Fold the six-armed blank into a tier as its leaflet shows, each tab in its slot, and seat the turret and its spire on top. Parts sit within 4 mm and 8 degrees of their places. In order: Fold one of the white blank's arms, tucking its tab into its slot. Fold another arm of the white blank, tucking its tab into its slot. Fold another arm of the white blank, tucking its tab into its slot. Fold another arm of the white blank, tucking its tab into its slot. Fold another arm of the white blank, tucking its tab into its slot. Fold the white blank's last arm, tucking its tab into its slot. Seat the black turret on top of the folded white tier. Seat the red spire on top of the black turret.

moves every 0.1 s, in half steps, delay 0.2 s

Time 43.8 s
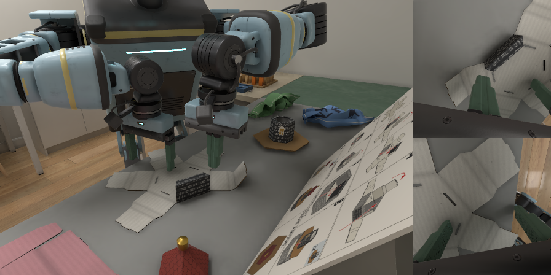C526 R463580380496600502408496538100e392522352 L504569358494600502409494542000e559506413

R486502461500464500500 L574530534503466526500
R492512477500480500500 L539538525502480523500e545532549
R496520493 L508540515501488519500
R498518499 L490532508502494515500
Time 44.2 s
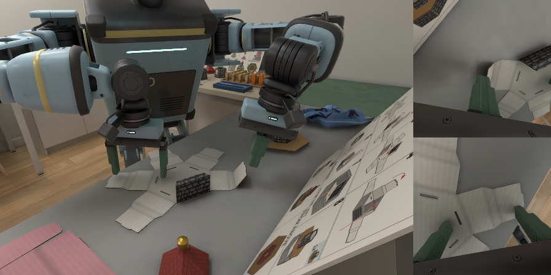C526 R459581369496600501400496505100e385521352 L524573363474597502404474507000e577513429

R500514500 L481520503501500511500
R500514500 L478510498500500508500
L480504499500500508500
L488502499
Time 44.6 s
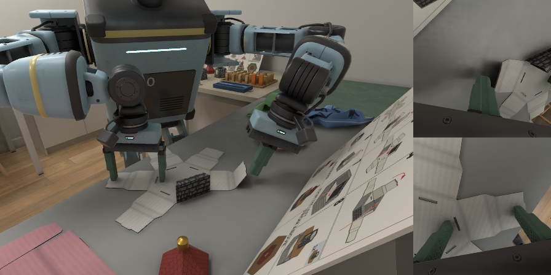C526 R458583368497600500400497502099e384522353 L524579365464593501407464502000e580518432

hold
hold
hold
R498514499 L487502501500500508500
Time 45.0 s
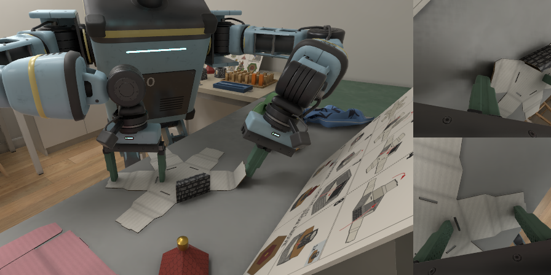C526 R459583368498600500400498502099e384522353 L520580365460591501409460502000e580519432

R498516499 L475506500501500513500
L482512499502500501500
L490516499500500485500
L496518499499500473500
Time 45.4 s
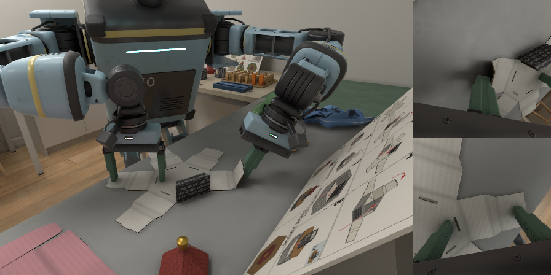C526 R459583368498600500400498502099e384522353 L517580366455589501411455502000e579521432

L501516498499500467500e480468474
L501510498500500477500
hold
hold
